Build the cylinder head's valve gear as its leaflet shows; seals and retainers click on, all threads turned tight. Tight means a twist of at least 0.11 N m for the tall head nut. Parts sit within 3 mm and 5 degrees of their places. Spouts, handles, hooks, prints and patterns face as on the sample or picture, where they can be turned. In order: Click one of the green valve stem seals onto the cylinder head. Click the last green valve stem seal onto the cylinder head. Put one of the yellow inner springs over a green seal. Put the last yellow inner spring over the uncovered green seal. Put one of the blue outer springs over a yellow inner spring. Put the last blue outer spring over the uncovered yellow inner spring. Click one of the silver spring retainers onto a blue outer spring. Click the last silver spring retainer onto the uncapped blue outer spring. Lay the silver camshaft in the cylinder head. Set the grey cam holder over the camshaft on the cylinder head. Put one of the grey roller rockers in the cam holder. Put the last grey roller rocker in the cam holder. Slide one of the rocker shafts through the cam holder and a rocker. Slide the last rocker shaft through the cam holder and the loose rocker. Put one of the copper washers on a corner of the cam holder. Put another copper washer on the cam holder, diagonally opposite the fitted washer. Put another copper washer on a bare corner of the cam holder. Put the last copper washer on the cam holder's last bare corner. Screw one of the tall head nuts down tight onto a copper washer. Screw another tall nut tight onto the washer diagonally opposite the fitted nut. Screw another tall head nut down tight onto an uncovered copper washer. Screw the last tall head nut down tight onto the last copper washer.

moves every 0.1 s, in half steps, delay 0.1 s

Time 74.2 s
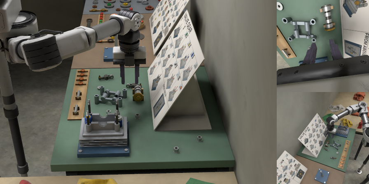C531 R490701601500600500600500502036e433637529

R502530516
hold
hold
hold
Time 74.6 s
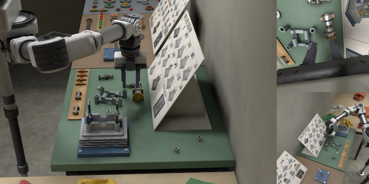C531 R491707604500600500600500502036e438639531

R500500500
B494505500
B483514500
B471524500
B461531500
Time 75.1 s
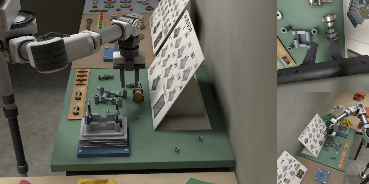C531 R488707606500600500600500502036e435639533

B456535499
B456535499
B459533500
B466527500
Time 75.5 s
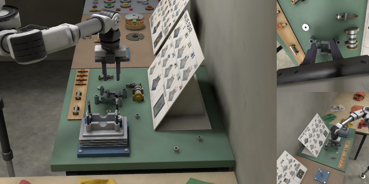C531 R470707619500600500600500502036e417639546

B477519500
B489509500
hold
hold
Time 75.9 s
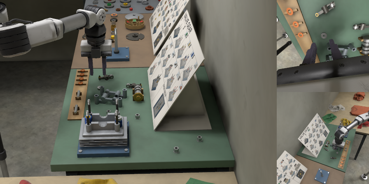C531 R459706628501600500600499502036e406639555

hold
hold
hold
hold
R500514500
